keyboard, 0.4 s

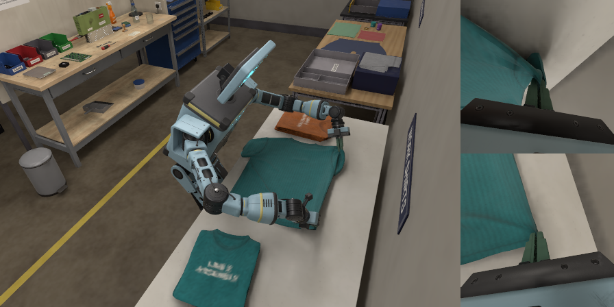R 328 1136 869, 55 79 27, 80 -40 -45, 2. L 572 1126 1361, 6 74 -67, 85 -39 -36, 2. Base. Camera 2013, -2 64 77, 100 3 0

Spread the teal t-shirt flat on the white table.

R> d38 f29 s19 k4 l4 x2 L> d41 f29 s21 k1 l6 x2
